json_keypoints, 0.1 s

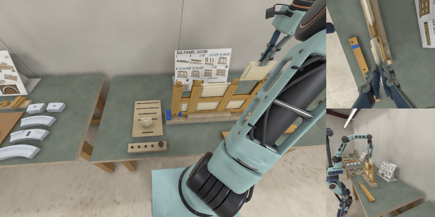R 458 -346 422, 0 0 -100, 100 -1 0, 6. Base. Camera -6 129 729, 61 -5 -79, -8 -100 0
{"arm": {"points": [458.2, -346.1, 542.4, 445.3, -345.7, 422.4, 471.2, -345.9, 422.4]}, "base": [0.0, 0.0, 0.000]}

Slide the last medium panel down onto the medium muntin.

{"arm": {"points": [458.1, -346.0, 537.3, 448.1, -345.7, 417.3, 468.3, -345.8, 417.3]}, "base": [-0.1, -0.1, 0.000]}
